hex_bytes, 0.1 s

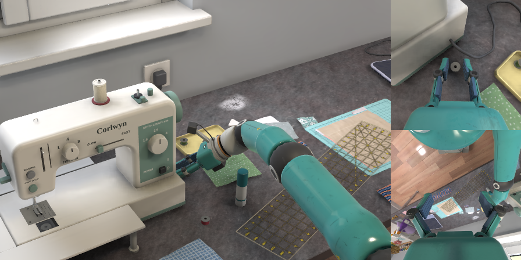R 479 527 950, 0 100 0, -100 0 -9, 96. L -26 997 1302, -77 63 14, 18 0 98, 32. Camera 1853, 1 55 83, 100 -2 0

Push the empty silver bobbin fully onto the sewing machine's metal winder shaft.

8008008008008008000008027F67FE800800800FFF
